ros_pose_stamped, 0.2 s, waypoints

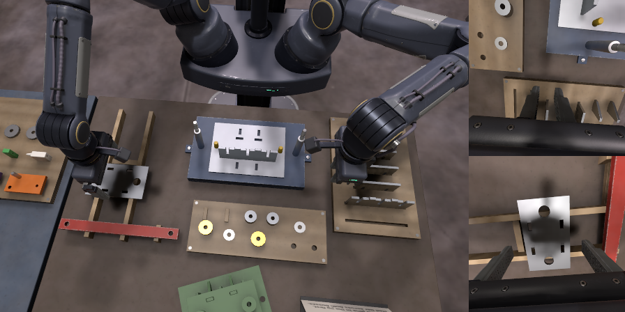R 518 -334 69, 0 0 -100, 100 0 0, 108. L 484 208 116, 0 -1 -100, -100 0 0, 23. Base. Camera 765 11 801, -40 -5 -91, -10 100 -2
right_pose: {position: {x: 0.5175, y: -0.3343, z: 0.0692}, orientation: {x: -0.706, y: -0.709, z: -0.002, w: 0.001}}
right_gripper: {position: 0.1080}
left_pose: {position: {x: 0.4837, y: 0.2084, z: 0.1155}, orientation: {x: 0.708, y: -0.706, z: 0.002, w: 0.005}}
left_gripper: {position: 0.0229}
base: {forward: 0.0000, left: 0.0000, turn_left: 0.000}

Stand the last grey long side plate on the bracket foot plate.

right_pose: {position: {x: 0.5174, y: -0.3350, z: 0.0685}, orientation: {x: -0.706, y: -0.709, z: -0.001, w: 0.001}}
left_pose: {position: {x: 0.5091, y: 0.2994, z: 0.0945}, orientation: {x: 0.711, y: -0.703, z: -0.001, w: 0.000}}
base: {forward: 0.0006, left: 0.0007, turn_left: 0.001}
